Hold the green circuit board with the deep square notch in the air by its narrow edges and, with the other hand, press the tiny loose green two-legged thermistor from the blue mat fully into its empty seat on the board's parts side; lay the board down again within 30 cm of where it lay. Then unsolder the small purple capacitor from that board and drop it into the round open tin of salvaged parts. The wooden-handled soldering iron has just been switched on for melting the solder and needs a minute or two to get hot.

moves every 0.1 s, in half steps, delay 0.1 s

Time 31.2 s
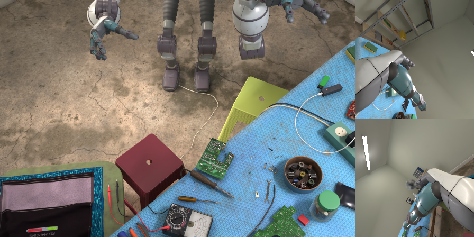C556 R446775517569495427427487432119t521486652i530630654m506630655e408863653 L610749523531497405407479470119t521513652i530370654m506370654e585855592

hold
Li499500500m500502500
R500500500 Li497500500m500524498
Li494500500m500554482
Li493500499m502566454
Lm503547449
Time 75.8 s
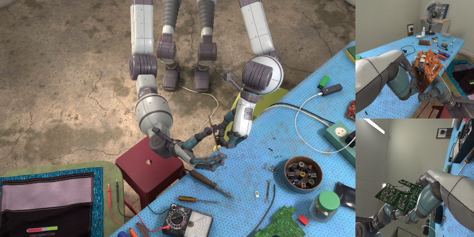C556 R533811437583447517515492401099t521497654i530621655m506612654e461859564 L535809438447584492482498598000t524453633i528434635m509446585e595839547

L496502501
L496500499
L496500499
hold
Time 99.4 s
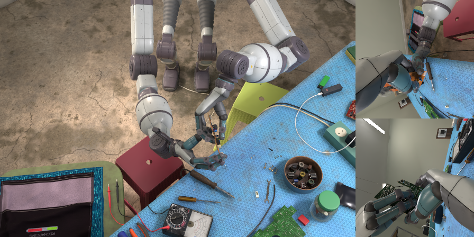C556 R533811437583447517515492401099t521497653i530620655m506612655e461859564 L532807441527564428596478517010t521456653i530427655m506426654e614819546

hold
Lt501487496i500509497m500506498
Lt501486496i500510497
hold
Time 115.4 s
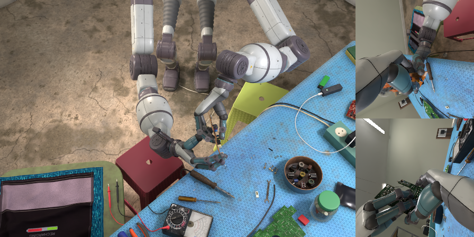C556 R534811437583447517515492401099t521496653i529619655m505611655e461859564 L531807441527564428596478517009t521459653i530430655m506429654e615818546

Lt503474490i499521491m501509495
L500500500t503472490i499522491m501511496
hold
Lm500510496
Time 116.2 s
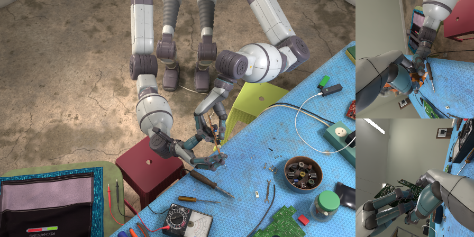C556 R534811437583447517514492401099t520496653i529619655m505611655e461859564 L531807441527564428596478517008t521459653i538432654m506430654e614818546

hold
Lt503474490i498513495
Li497512495m501512494
Lt502475490i497511495
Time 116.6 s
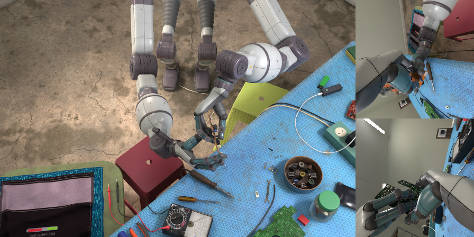C556 R533811437583447517515492401099t520496653i529619655m505611655e461859564 L531807441527564428596478517008t521457652i535429655m505429654e615818546

Lt502475491
Li497511496
hold
Lt502475491i497510496
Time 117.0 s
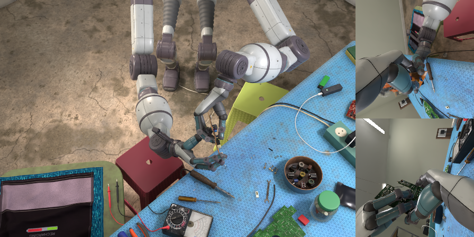C556 R533811437583447517515492401099t521496653i529619655m505611655e461858564 L531807441527564428596478516008t521457652i533429655m505429654e615818546

hold
Lt501476491
hold
Li498511495m501512493
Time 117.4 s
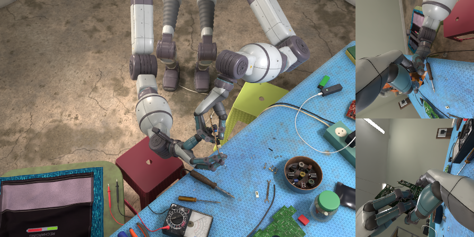C556 R533811437583447517515492401099t521496653i529619655m505610655e461858564 L531807441527564428596478516008t521457652i532428654m505429654e615818546

Li498510496m501515492
Li498510496
R500500500 Lt501475491
Li499511496m502514493
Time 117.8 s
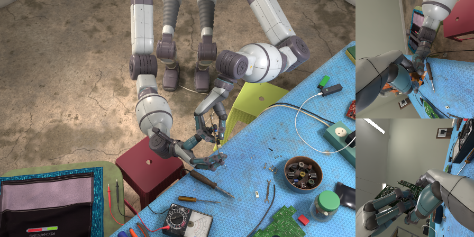C556 R533811437583447517515491401099t521496653i529619655m505610655e461858564 L531807441527564428596478516008t521457652i530428654m505429653e615818546

L500500500500500500500t500475490
Li499511495
hold
hold
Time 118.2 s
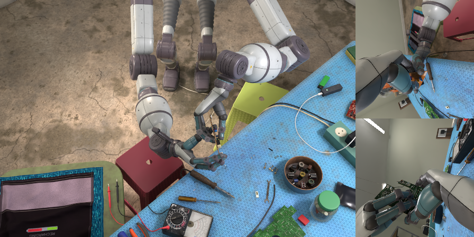C556 R533811437583447517515491401099t521496653i529619655m505610655e461858564 L531807441527564428596478516008t520457652i529428653m506429653e615818546

hold
Lt500487496i500505498m500507497
Lt500500501i501500500m500501500
Lt500501500i500499500m500499500
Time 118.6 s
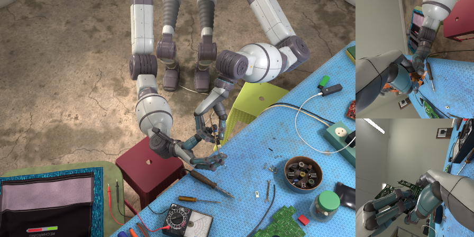C556 R533811437583447517515492401099t521496653i529619655m505610655e461858564 L531807441527564428596478516009t520457652i529428653m506428654e615818546

hold
Lt500500499i500499500m500499500
Li500499500
Lt500504499i500495500m500495499
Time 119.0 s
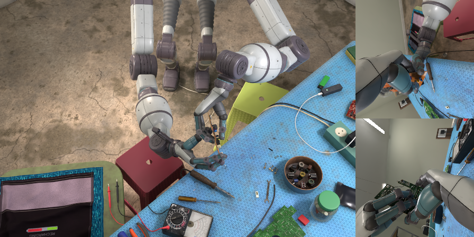C556 R533811437583447517515492401099t521496653i529619655m505610655e461859564 L531807441527564428596478516013t520460653i529426653m506427654e615818546

Lt501509500i500490501m500489500
Lt501510501i500490501m500488500
Lt501506501m500493501
hold
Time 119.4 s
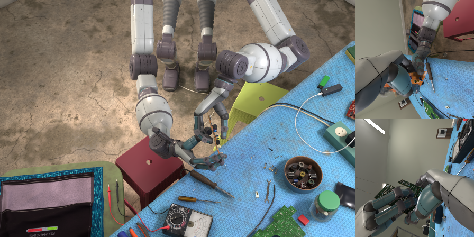C556 R533811437583447517515492401099t521496653i529619655m505610655e461859564 L531807441527564428596478516032t520468653i529416654m506415654e615818546

Lt501500500
hold
Rt502531501i500474502
hold
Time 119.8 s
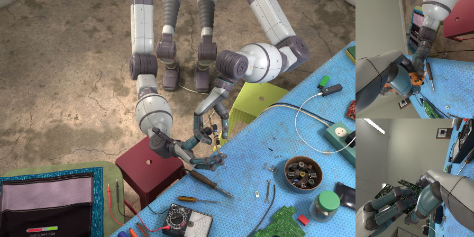C556 R533811437583447517515492401099t521496653i529619655m505610655e461859564 L531807441527564428596478516034t521469653i529415654m506415654e615818546

hold
hold
hold
L500498502
